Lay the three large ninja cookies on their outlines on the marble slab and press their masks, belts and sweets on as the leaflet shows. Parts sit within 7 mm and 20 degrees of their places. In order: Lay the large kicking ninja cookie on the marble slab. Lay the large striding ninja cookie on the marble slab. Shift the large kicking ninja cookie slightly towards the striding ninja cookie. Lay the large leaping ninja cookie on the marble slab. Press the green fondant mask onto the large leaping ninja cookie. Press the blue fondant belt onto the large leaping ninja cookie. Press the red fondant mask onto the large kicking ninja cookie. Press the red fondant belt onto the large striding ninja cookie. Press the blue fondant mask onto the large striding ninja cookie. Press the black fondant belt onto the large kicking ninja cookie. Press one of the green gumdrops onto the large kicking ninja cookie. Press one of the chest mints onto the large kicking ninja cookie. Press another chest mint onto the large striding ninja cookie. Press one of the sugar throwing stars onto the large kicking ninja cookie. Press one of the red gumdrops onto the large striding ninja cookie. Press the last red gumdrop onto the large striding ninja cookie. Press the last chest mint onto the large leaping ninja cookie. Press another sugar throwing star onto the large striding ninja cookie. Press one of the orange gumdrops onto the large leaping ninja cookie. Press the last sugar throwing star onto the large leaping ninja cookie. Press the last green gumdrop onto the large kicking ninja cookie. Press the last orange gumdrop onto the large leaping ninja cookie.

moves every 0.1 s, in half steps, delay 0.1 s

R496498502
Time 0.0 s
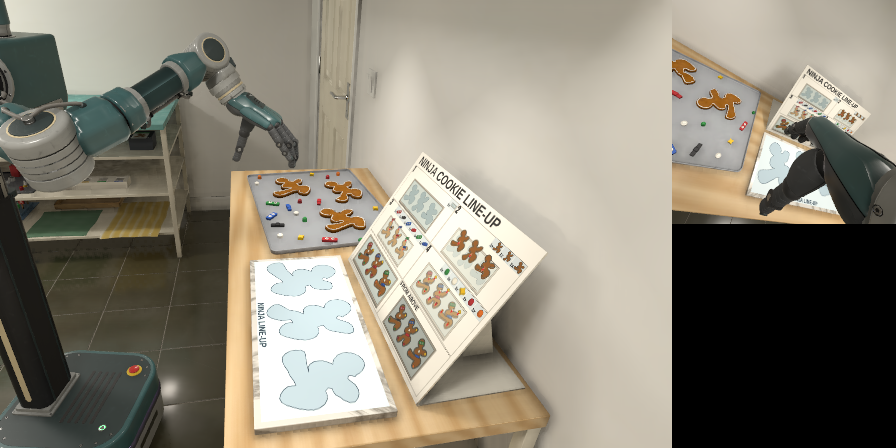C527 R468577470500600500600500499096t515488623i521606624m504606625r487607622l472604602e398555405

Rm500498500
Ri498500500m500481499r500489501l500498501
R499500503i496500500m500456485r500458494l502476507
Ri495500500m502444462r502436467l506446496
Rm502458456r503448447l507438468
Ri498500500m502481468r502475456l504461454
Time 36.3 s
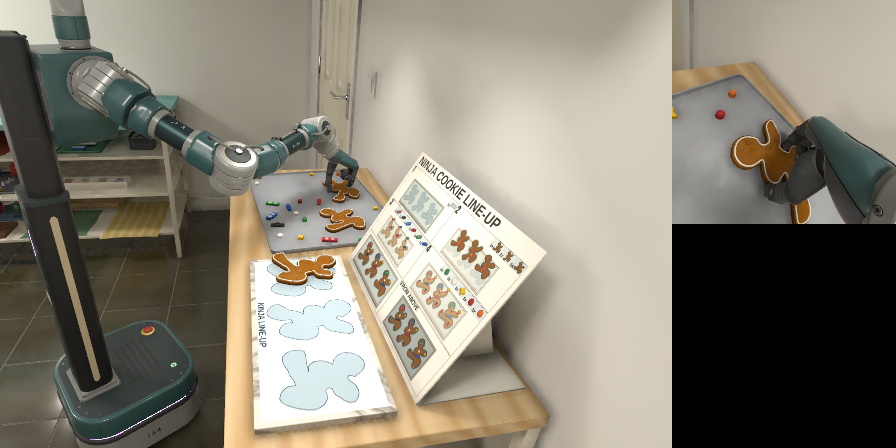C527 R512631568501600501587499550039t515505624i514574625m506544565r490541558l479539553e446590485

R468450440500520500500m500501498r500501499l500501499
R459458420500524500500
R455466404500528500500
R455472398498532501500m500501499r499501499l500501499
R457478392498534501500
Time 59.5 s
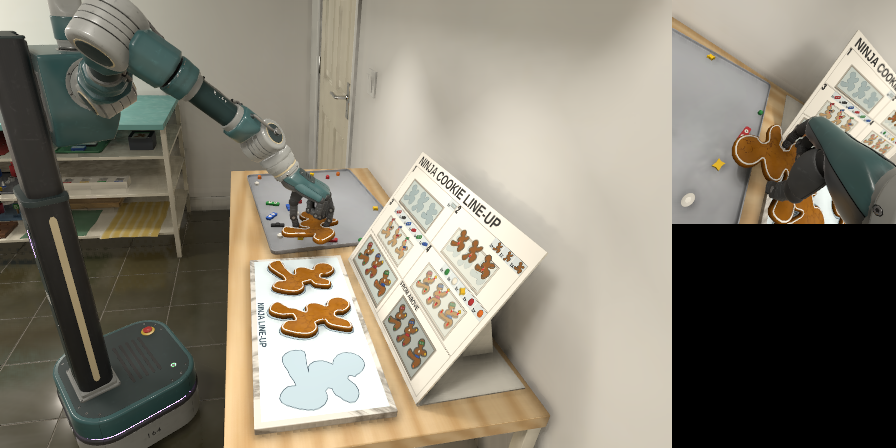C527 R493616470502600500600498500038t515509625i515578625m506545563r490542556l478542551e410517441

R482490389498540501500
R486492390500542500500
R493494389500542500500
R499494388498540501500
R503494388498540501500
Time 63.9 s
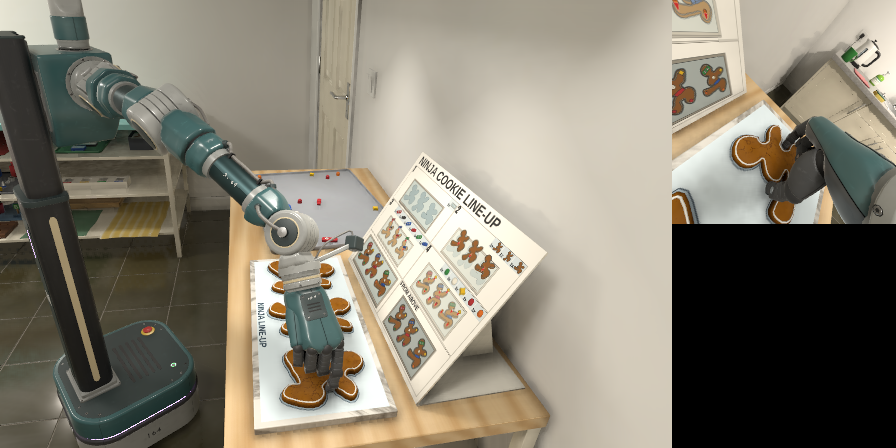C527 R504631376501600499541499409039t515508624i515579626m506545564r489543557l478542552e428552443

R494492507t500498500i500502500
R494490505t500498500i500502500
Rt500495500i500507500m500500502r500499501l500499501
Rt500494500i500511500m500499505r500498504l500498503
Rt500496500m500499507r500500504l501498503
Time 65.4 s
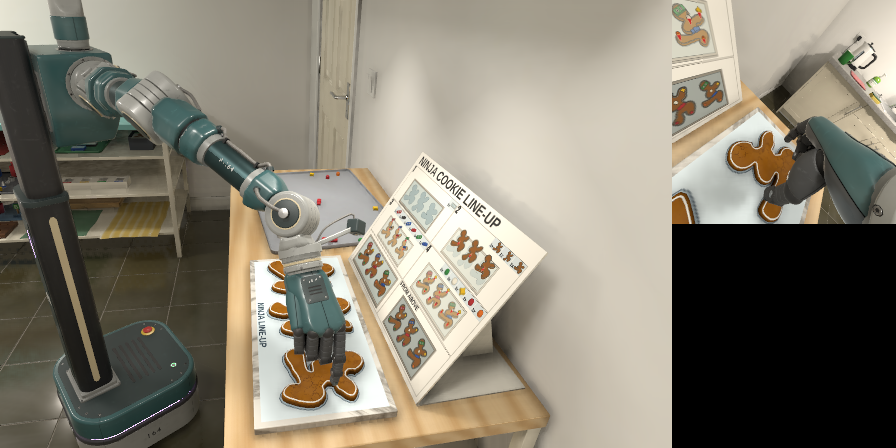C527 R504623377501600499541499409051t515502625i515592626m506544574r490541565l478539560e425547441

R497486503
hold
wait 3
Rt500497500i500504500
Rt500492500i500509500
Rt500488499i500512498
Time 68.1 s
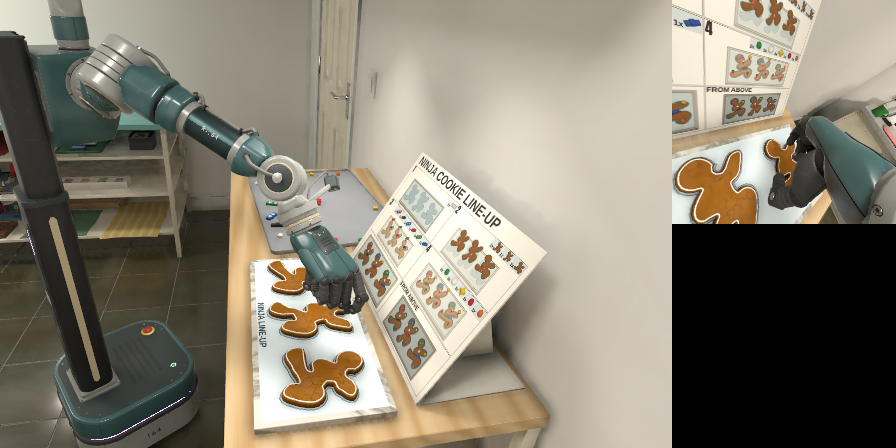C527 R507613397499600497581499442026t516519607i516577609m506544574r490540566l478539560e413532436

R502498594499438503500i501495500
R499500598498438501500t500498500i500496500
R496502601498438501500t500499500
R495502604498436501500t501503500
R492502607498436501500t501500500
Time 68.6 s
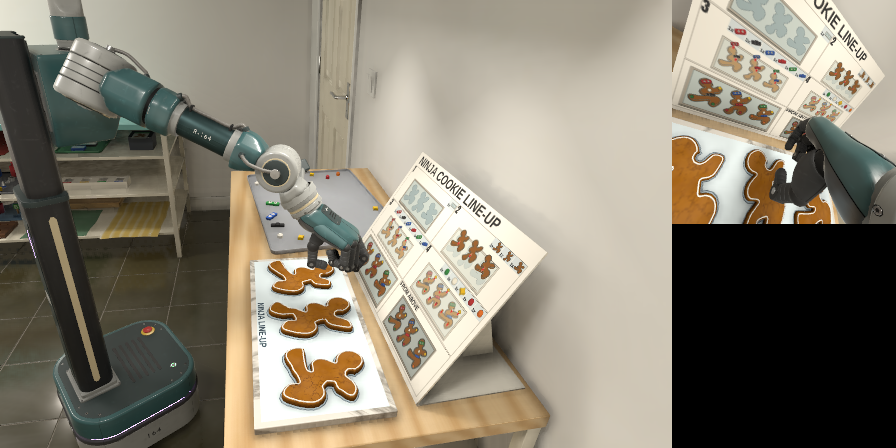C527 R508613421500600494600499493017t516523606i517568608m506544574r490540566l478539560e406535432

R490504611497438499500t501502500i501496499m500500499r500500499l501500499
R484504613497438499500t500501500i500499500m500500501r500500501l501500500
R479506616497440499500i500499499m499500500r501500500
R476506615497442499500t500502500i500502500m500500501r500500501
R472508615497444499500t500501500i500501500
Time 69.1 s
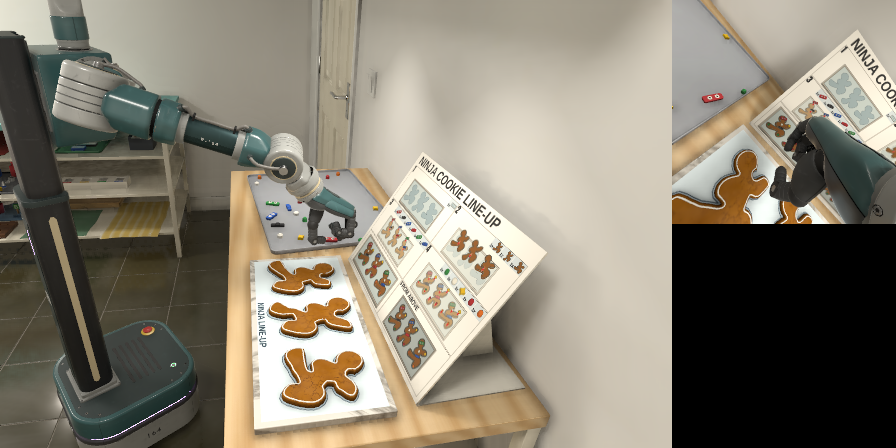C527 R505614449505600491588500547014t517526606i517566608m506543574r490540566l479539560e405541430

R469508614499448498500
R464508612499452498500
R460508609499456498500
R457508608498458496500
R454510605498462496500
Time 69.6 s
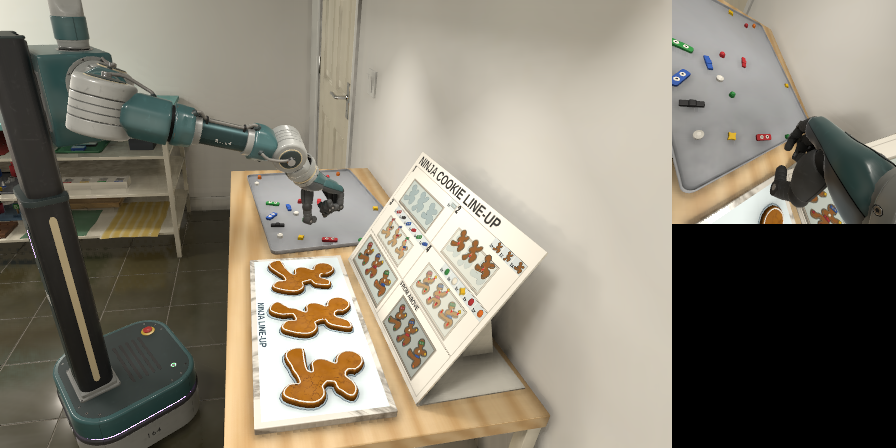C527 R498617478510599492558500581013t517527606i517567608m506543575r490540566l479539560e408545431

R449512605498466496500
R445512605499470498500
R443512601499472498500
R441514600500476496500
R437514597500478496500
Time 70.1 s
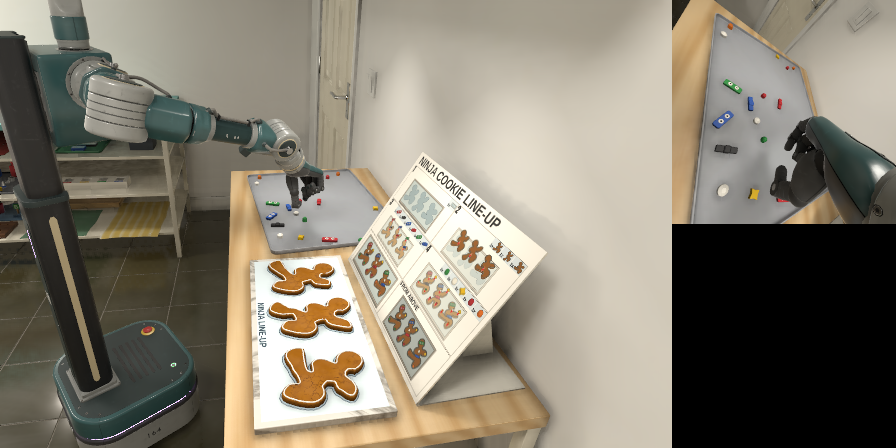C527 R485620505515599494531501595013t517527606i517567608m506543575r490540566l479539560e414546434

R435516594501482497500
R434518590501486497500
R439520581501490497500
R444520570498492496500
R454524557499494498500
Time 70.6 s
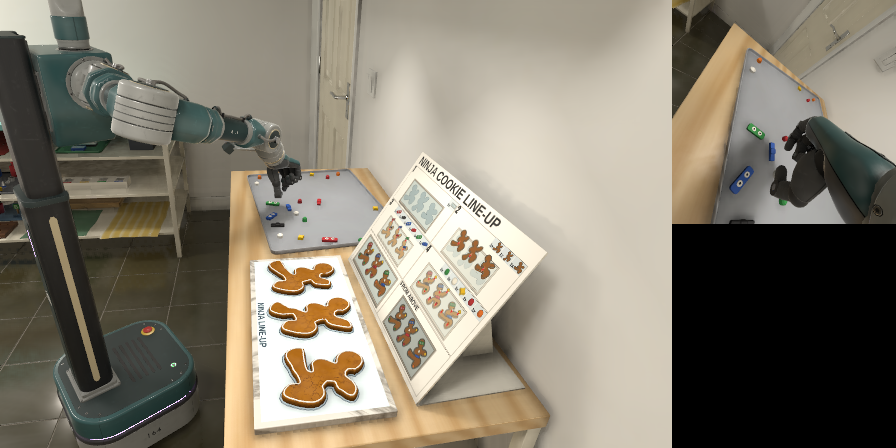C527 R470624529519598497517500599013t517527606i517567608m506543575r490540566l479539560e422549439

R462528542501496497500
R476528524
R487522510
R495514503
hold
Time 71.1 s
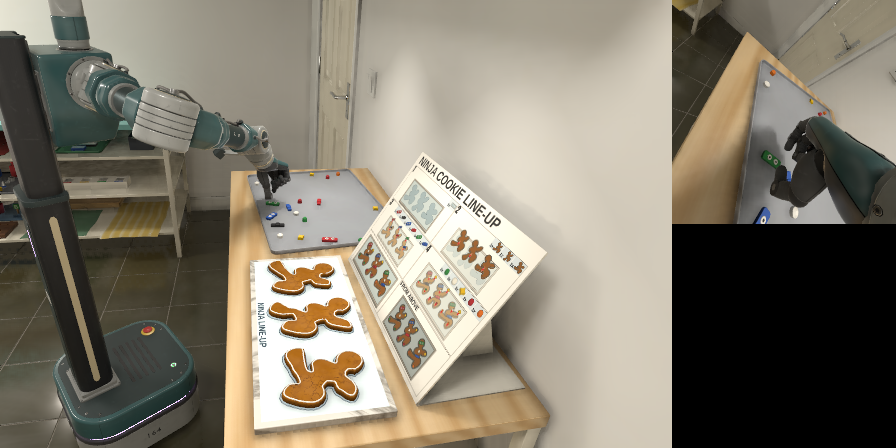C527 R463631539521598497514500599013t517527606i517567608m506543575r490540566l479539560e428553443

hold
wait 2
R497500499
R500500496
hold
hold
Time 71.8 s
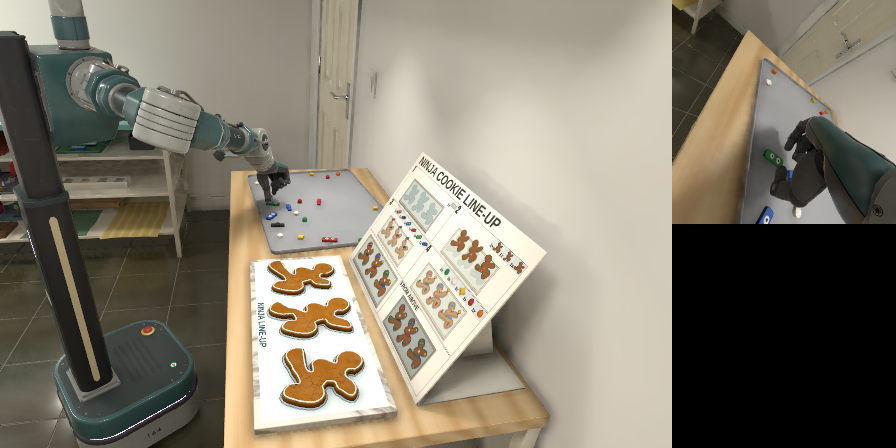C527 R463632538521598498514500599013t517527606i517567608m506543575r490540566l479539560e428553443

hold
R497508503
R497516508500498500500
R497522508
R498522505
R497518503
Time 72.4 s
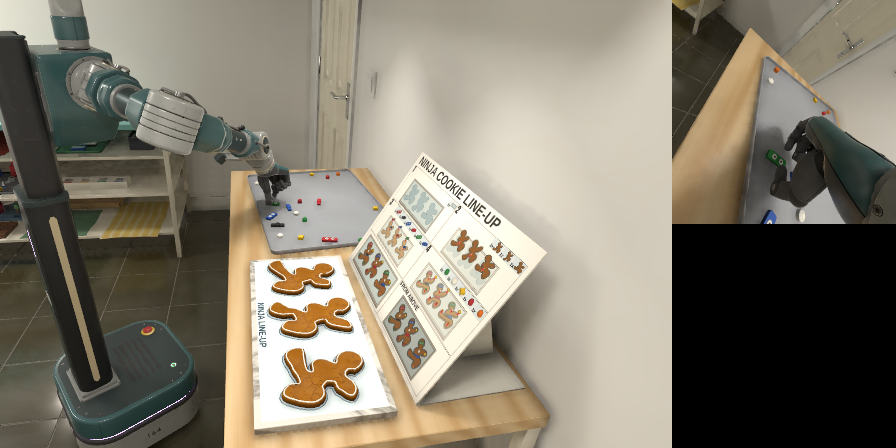C527 R463635539521598498513500599013t517527606i517567608m506543575r490540566l479539560e430554444

R496512502
hold
hold
hold
Rt500505500i500495500
hold
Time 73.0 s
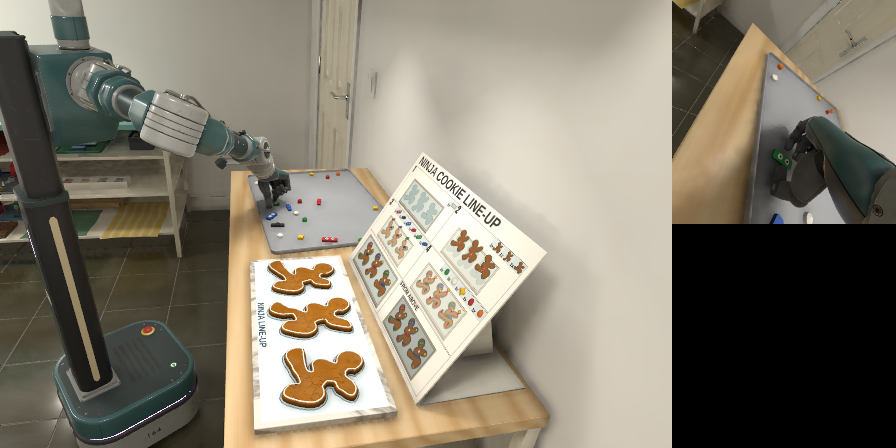C527 R463638539521598498513500599013t517527606i517567608m506543575r490540566l479539560e431555445

hold
Ri500495500
Rt500501500i500495500
Rt500502500i500495500
Rt500503500i500495500
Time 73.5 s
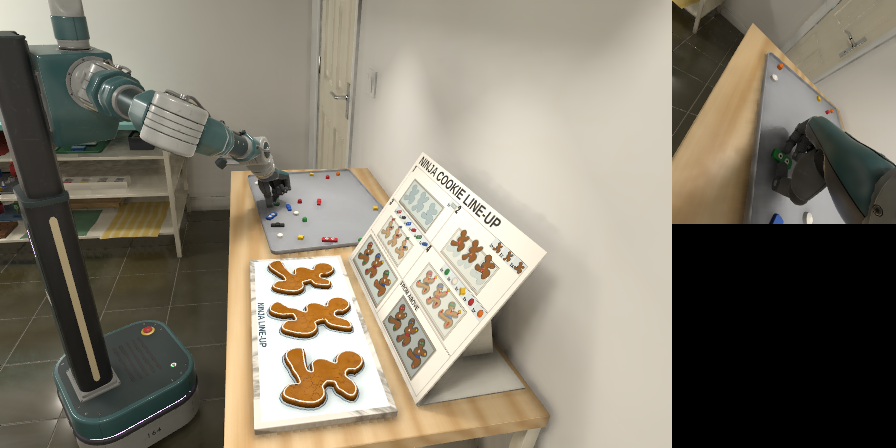C527 R463638539521598498513500599004t517532606i518560608m506543575r490540566l479539560e431555445

Rt500500499i500499499
Rt501502498i501497497m500500497r500500498l500500498
Ri501497497r500500497
Rt501504498i501496498m500500497l500500497
Rt500503499m500500497r500500497
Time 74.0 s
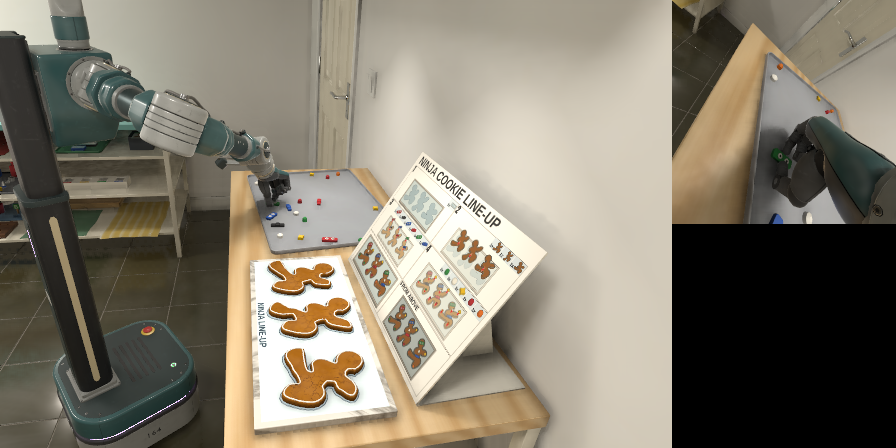C527 R463638539521598498513500599003t518533606i519559608m506543572r490540564l479539558e430555445

Rm500500497r500500497l501500498
Rm500500497l501501498
Rm500500497r500500497l501501498
R498494501
R498482501m500500497r500501497l500500498
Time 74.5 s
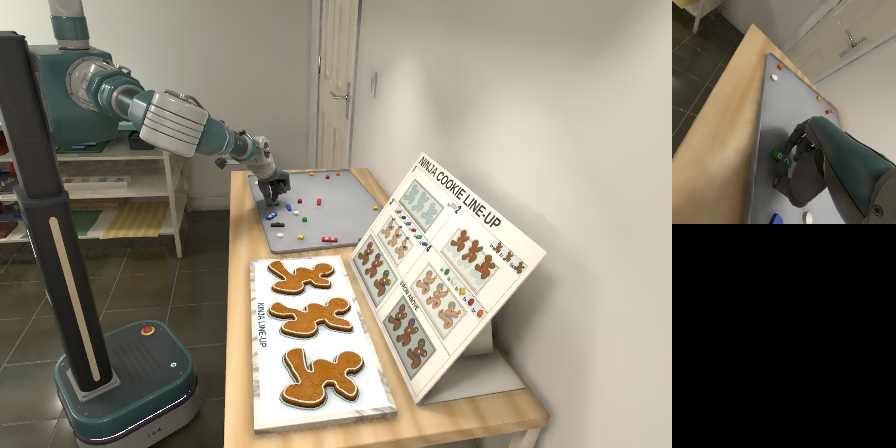C527 R463637539521598498513500599003t518533606i519559608m506544568r490540560l479540555e430555445

R499464498
R499448494
R502442486500502500500m500501499r500501499l500501499
R506446480
R509458476500502500500
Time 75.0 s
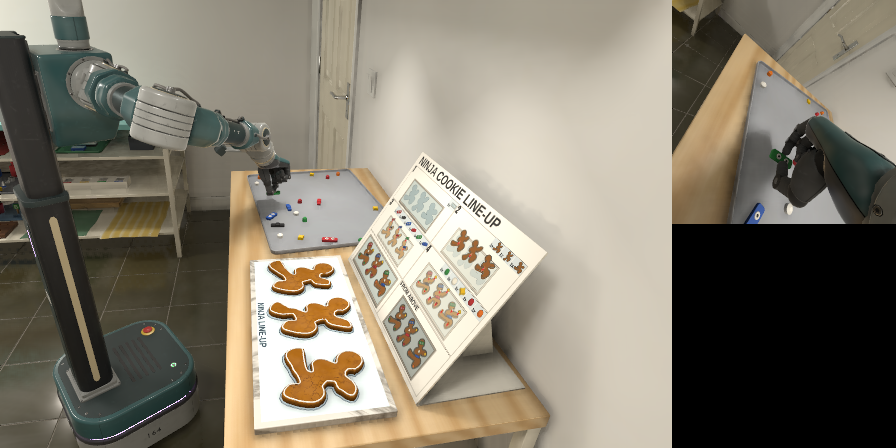C527 R464627537521598498514500599003t518533606i519558608m506544565r490541558l478541553e427552442

R508472479500502500500
R504484485e486498489
R501492493500502500500
R498498501
hold
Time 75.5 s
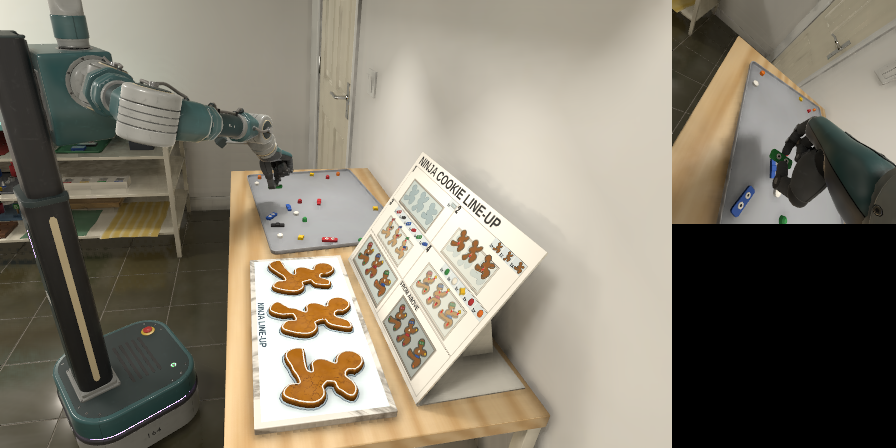C527 R466621533521598498515499599003t518533606i519558608m506545565r490542558l478541552e423549439

hold
hold
hold
B502494495
B506484485
B511473474
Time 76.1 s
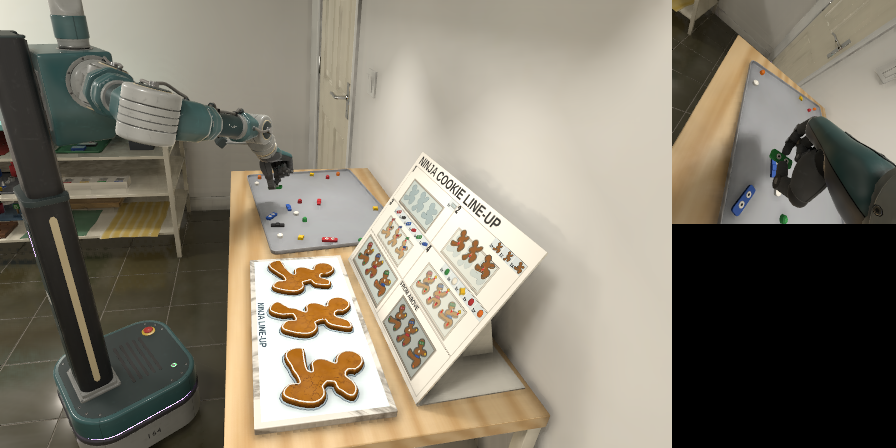C527 R467621532521598497516500599003t518533606i519558608m506545565r490542558l478541552e423550438

B514464467
B516459462
B516457461
B515460462
B513466468
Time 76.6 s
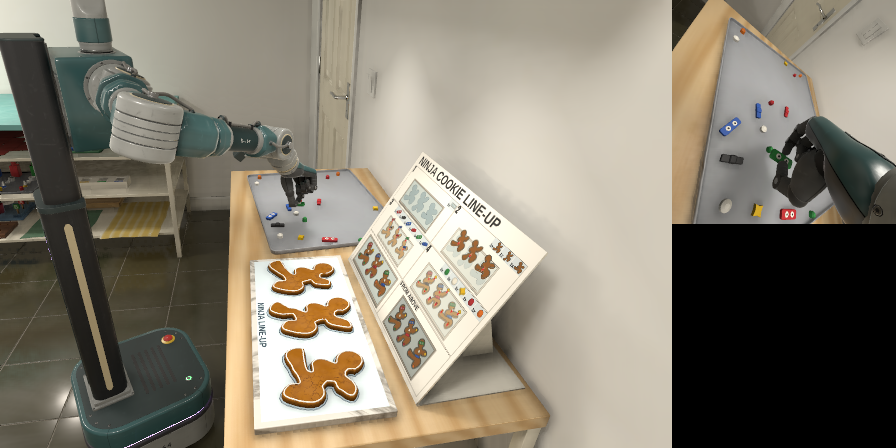C527 R485622505520598495528499596003t518533606i519558608m506545565r490542558l478541552e429549420

B509475475
B505486486
hold
hold
hold
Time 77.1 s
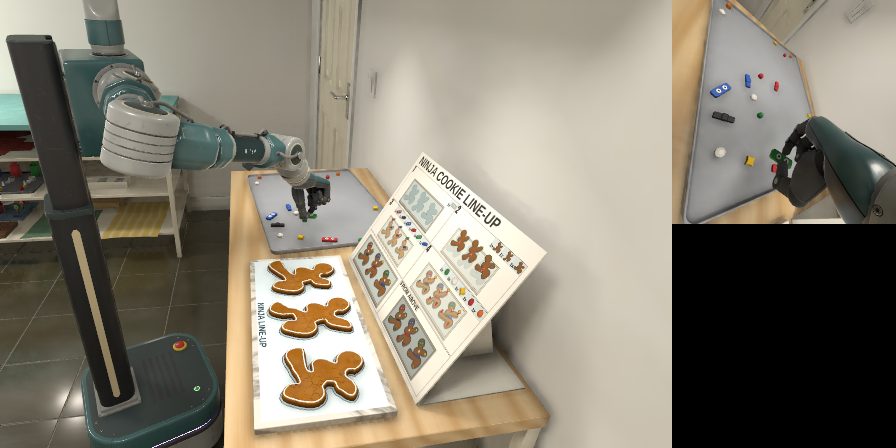C527 R492621491520598494534499594003t518533606i519558608m506545565r490542558l478541552e432550407

hold
hold
hold
hold
R496498502
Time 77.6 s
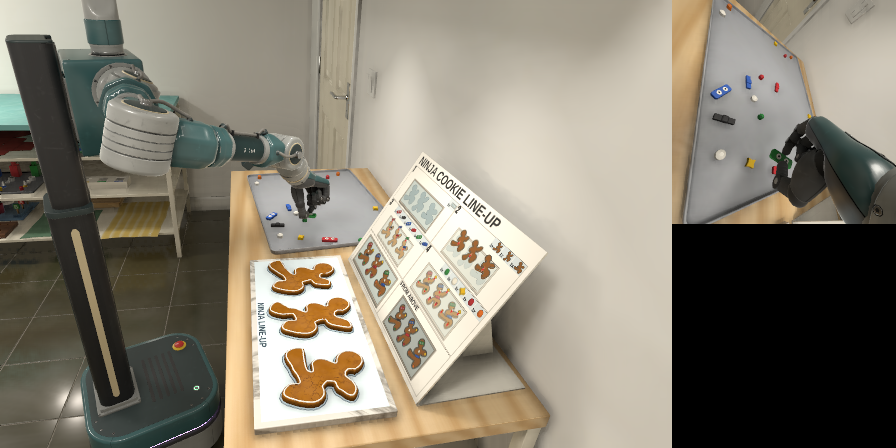C527 R492622492520598494534499594003t518533606i519558608m506545565r490542558l478541552e431550408

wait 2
R500492491
R502484477500502500500
R506474460500506500500
R510470445500508500500
R515466427500508500500
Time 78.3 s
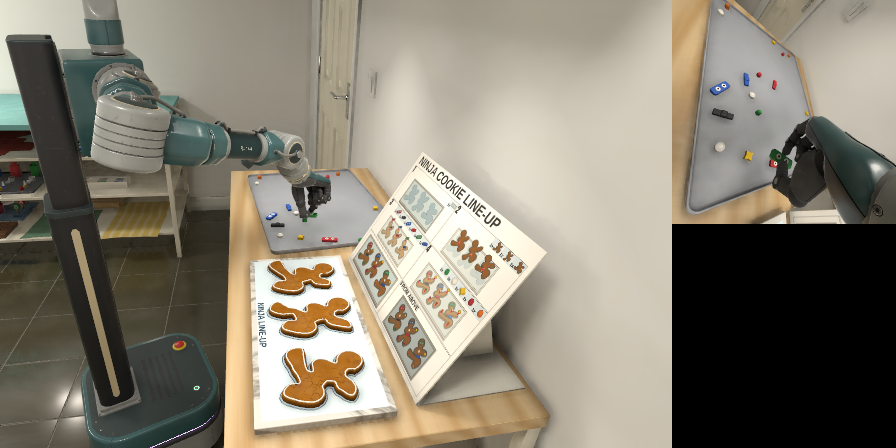C527 R493619487519598493536500593003t518533606i519558608m506545565r490542558l478541552e428548406

R518468415500508500500
R521470402500510500500
R524472394500512500500e444496484
R524476390500512500500
R524480390500512500500
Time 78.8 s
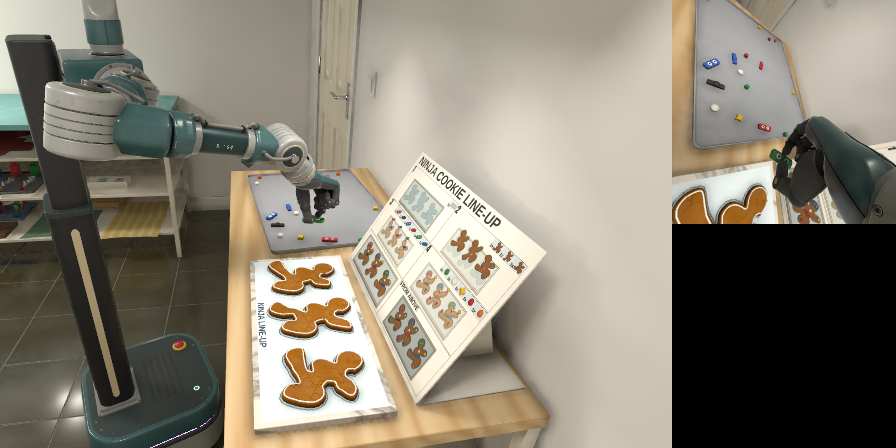C527 R498611463519598492544499590003t518533606i519558608m506545565r490542558l478541552e414543402

R523486388498512501500
R526486389498512501500
R526490389500512500500
R526494389499512498500
R525498387497514499500
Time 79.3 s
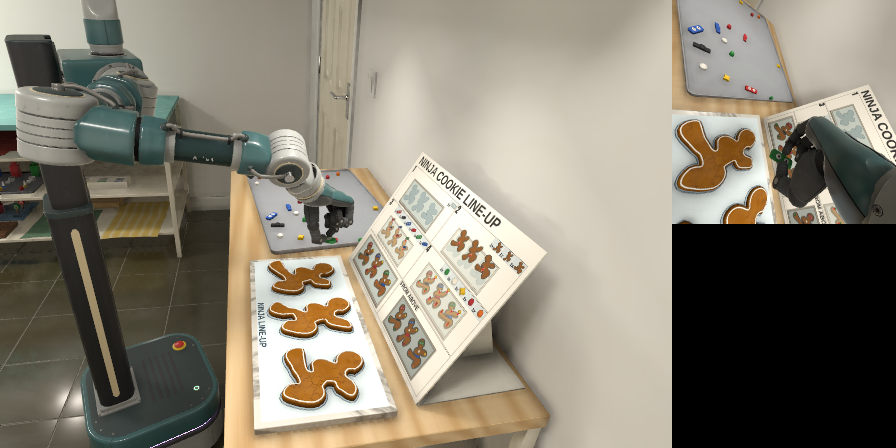C527 R504607434517598490553499585003t518533607i519558608m506545565r490542558l478541552e407545400

R525500387498514501500
R524504390500512500500
R525510392499512498500
R525522392497512499500
R523532397498512501500
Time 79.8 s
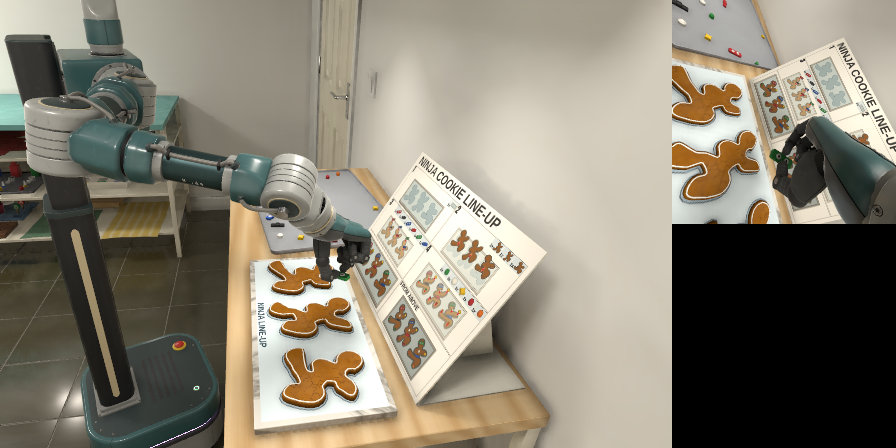C527 R511608404517598488562499578003t518533607i519558608m506545565r490542558l478541552e410549401

R519544416498510501500
R513556439
R507560464497504499500
R503554483
R498542496
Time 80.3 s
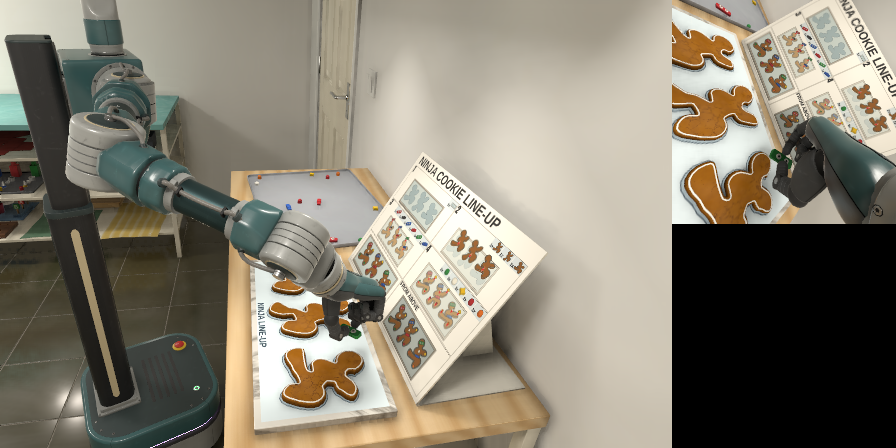C527 R515621384515598487568500574003t518533607i519558608m506545565r490542558l478541552e421554403

R498530501
R497516503
hold
hold
hold
